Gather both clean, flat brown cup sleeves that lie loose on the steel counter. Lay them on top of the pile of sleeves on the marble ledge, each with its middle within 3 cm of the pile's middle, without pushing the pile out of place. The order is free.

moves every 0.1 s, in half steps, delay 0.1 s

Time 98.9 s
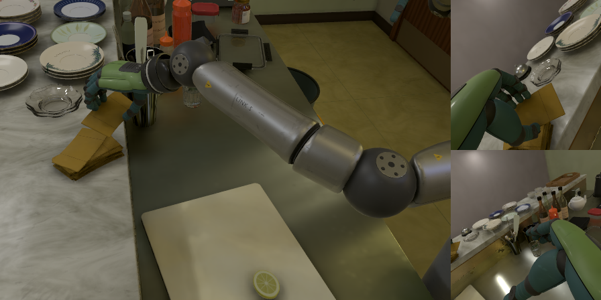C541 R591591484427552455439480577096t515488623i521606624m504606625r487607622l472604602e670614555 L454623419467594512586535463043t515482624i521425625m504423625r488429622l472427609e558601356

L453530461493502485500
L465536473496500488500
L481532483497500492500
L492518491
hold
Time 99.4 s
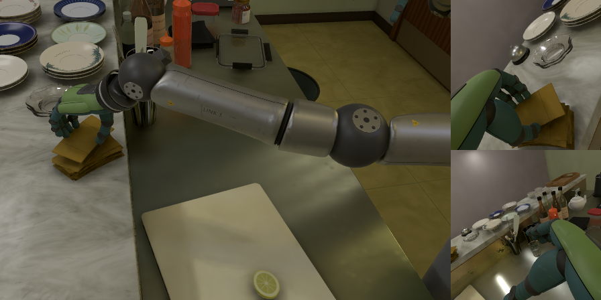C541 R591591484427552455439480577096t515488623i521606624m504606625r487607622l472604602e670614555 L444632411481598508589521460043t515482624i521425625m504423625r488429622l472427609e555599376

hold
hold
L500502500
L500504498
L500506498
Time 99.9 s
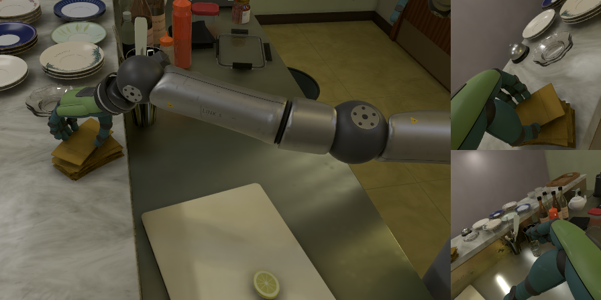C541 R591591484427552455439480577096t515488623i521606624m504606625r487607622l472604602e670614555 L444632410481598508589521460043t515482624i521425625m504423625r488429622l472427609e555599376

L500506500
L500508500
L500508500
L500506500
hold
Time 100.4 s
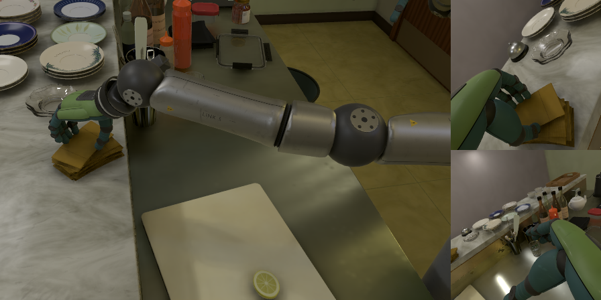C541 R591591484427552455439480577096t515488623i521606624m504606625r487607622l472604602e670615555 L443634410481598508589521460043t515482624i521425625m504423625r488429622l472427609e555600376

L502500500
hold
hold
hold
L498496500t501489498m500505499
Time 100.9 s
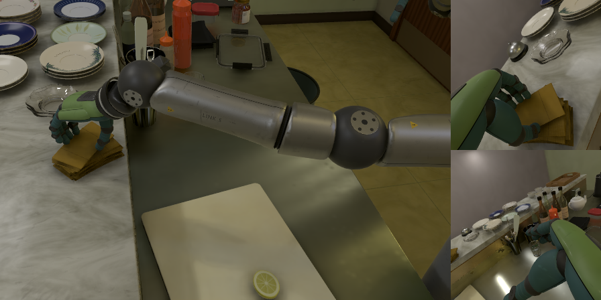C541 R591591484427552455439480577096t515488623i521606624m504606625r487607622l472604602e670615555 L444634410481598507589521460043t515482624i521425625m504423625r488429622l472427609e555600375

L498494500t501495500i500499501m500500499r500495500l500495501
L500488502t500507501i500490501m500491500r500486500l500486501
L502484500t500516500i500484500m500486500r500485501l500481498
L504474497502498502500t500517500i500486499m500487500r500485500
L505466495503498504500r500490499l500493498
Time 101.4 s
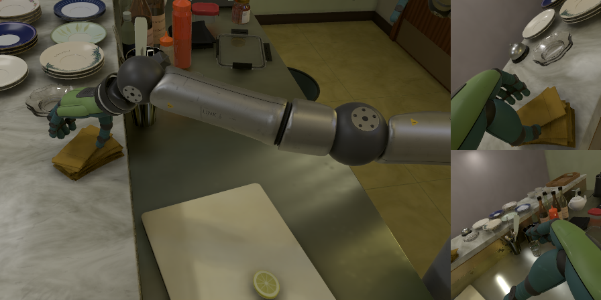C541 R591591484427552455439480577096t515488623i521606624m504606625r487607622l472604602e670614555 L444632410481598508589521460058t515488625i521416626m504415625r488417622l472413610e555599376

L518454487502500510500i500497500
L534446482502502514500e517498394
L550448469503500518500
L561456466503500520500
L573464462502500522500
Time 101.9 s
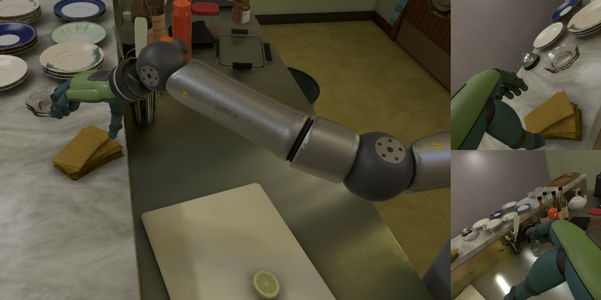C541 R591591484427552455439480577096t515488623i521606624m504606625r487607622l472604602e670615555 L450619406470595509587531462076t515499624i521408625m504408625r488407622l472406607e559598354

L582470456502502526500
L586478455502502524500
L586484455502500522500
L573490464501500516500
L558496470500502510500
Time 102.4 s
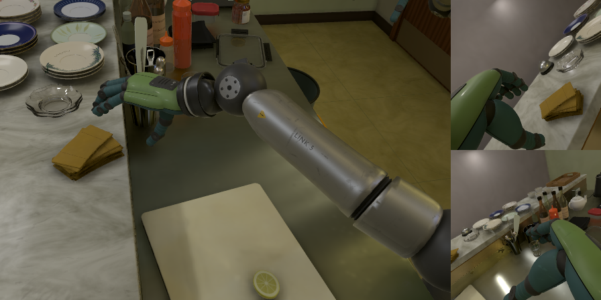C541 R591591484427552455439480577096t515488623i521606624m504606625r487607622l472604602e670615555 L471611394450586510578550463076t515499624i521408625m504408625r488407621l472406607e575601323

L535500480499502506500
hold
hold
hold
L500498500
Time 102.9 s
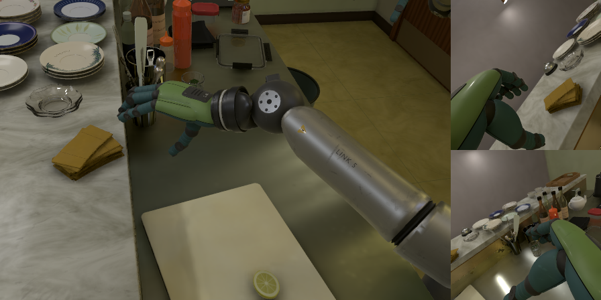C541 R591591484427552455439480577096t515488623i521606624m504606625r487607622l472604602e670615555 L479611389445583510575554462076t515499624i521408625m504408625r488407621l472406607e582600315

hold
hold
hold
hold
hold
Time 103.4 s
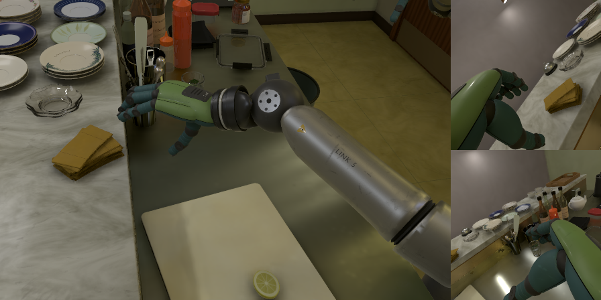C541 R591591484427552455439480577096t515488623i521606624m504606625r487607622l472604602e670615555 L479611389445583510575554462076t515499624i521408625m504408625r488407621l472406607e582600315

hold
hold
hold
hold
hold
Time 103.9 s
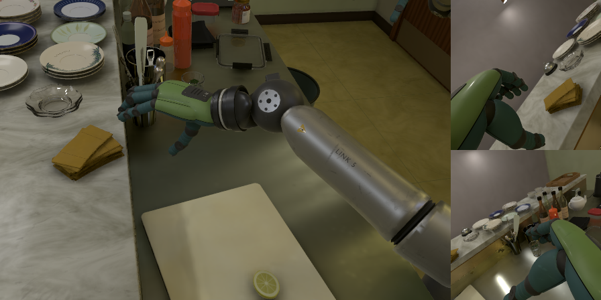C541 R591591484427552455439480577096t515488623i521606624m504606625r487607622l472604602e670615555 L479611389445583510575554462076t515499624i521408625m504408625r488407621l472406607e582600315

done
